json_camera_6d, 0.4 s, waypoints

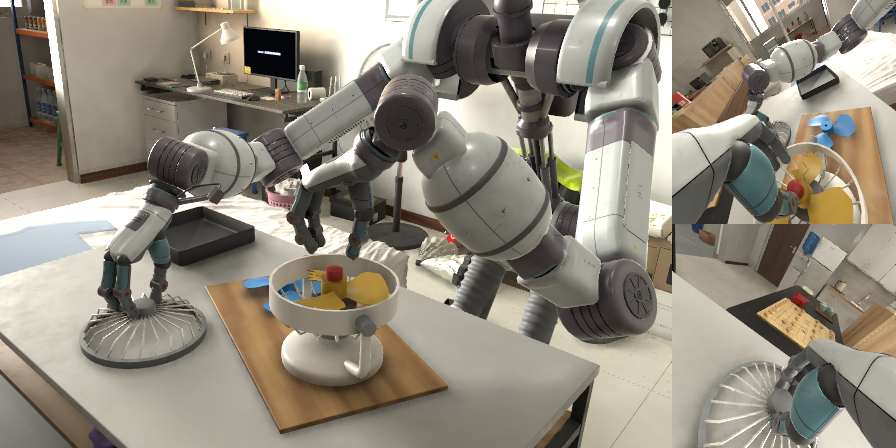R -343 135 1080, -3 94 35, -61 26 -75, 33, tips 22 30 153, 33 84 155, 9 82 155. L -4 30 963, -3 93 36, 88 19 -43, 44, tips 21 -26 153, 33 -90 154, 9 -90 154. Camera 586, 3 -93 -36
{"right": {"position": [-0.343, 0.135, 1.080], "rotation": [0.793, 0.235, -0.562, -0.608, 0.259, -0.750], "gripper": 0.033, "thumb": [0.022, 0.030, 0.153], "index": [0.033, 0.084, 0.155], "middle": [0.009, 0.082, 0.155]}, "left": {"position": [-0.004, 0.030, 0.963], "rotation": [0.467, -0.303, 0.831, 0.884, 0.187, -0.428], "gripper": 0.044, "thumb": [0.021, -0.026, 0.153], "index": [0.033, -0.090, 0.154], "middle": [0.009, -0.090, 0.154]}}

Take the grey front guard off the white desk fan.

{"right": {"position": [-0.343, 0.131, 1.078], "rotation": [0.793, 0.235, -0.562, -0.609, 0.260, -0.750], "gripper": 0.036, "thumb": [0.022, 0.028, 0.152], "index": [0.033, 0.086, 0.155], "middle": [0.009, 0.085, 0.155]}, "left": {"position": [-0.002, 0.041, 0.963], "rotation": [0.982, -0.044, 0.182, 0.185, 0.357, -0.916], "gripper": 0.044, "thumb": [0.021, -0.026, 0.154], "index": [0.034, -0.090, 0.155], "middle": [0.009, -0.091, 0.154]}}
